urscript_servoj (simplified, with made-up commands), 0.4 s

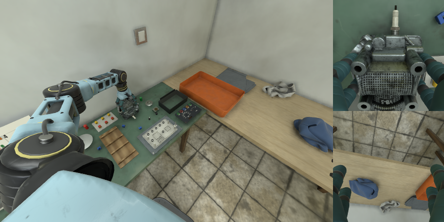R joints -13 92 31 128 91 -88 -51, 419 -341 1137, 34 0 -94, 0 100 0, 112, tips 19 -66 131, 19 66 131, -19 66 131, -19 -66 131. L joints 58 64 -72 54 85 -72 -27, 475 561 868, 0 1 -100, -97 25 0, 81, tips 20 48 133, 19 -49 133, -19 -44 131, -19 43 131. Torso joints 763. Base. Head 31 49. Camera 119 40 1460, 56 34 -75, 52 -85 0
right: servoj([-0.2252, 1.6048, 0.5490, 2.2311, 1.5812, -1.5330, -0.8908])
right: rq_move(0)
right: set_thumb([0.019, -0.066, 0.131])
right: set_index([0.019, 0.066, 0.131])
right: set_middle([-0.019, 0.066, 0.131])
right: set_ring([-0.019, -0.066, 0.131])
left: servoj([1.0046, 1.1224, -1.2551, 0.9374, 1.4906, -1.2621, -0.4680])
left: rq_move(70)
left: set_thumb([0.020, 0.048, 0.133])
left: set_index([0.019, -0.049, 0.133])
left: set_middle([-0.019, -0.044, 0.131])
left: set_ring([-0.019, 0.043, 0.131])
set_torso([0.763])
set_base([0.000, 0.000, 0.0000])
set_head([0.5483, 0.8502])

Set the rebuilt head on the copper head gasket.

right: servoj([-0.2202, 1.5869, 0.5518, 2.2359, 1.5741, -1.5465, -0.8948])
left: servoj([1.0167, 1.1493, -1.2489, 0.9782, 1.4844, -1.2836, -0.4493])
left: rq_move(104)
left: set_thumb([0.019, 0.010, 0.128])
left: set_index([0.019, 0.012, 0.116])
left: set_middle([-0.019, 0.015, 0.107])
left: set_ring([-0.019, -0.017, 0.104])
set_base([0.000, 0.000, -0.0005])
